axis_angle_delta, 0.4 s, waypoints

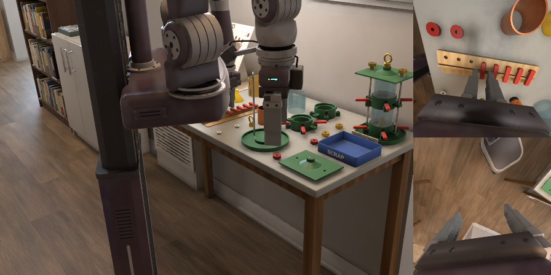R 190 -394 332, 0 0 -100, 34 94 0, 94. L 213 463 53, 0 -1 -100, 91 42 -1, 21. Base. Camera 0 -1175 686, 7 91 -42, 99 -10 -6

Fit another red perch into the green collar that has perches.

right position: 0.0 0.0 0.0
left position: 0.0 -0.1 -0.2; rotation: 0.88 0.18 0.45 0.3
base: 0.0 0.0 0.0
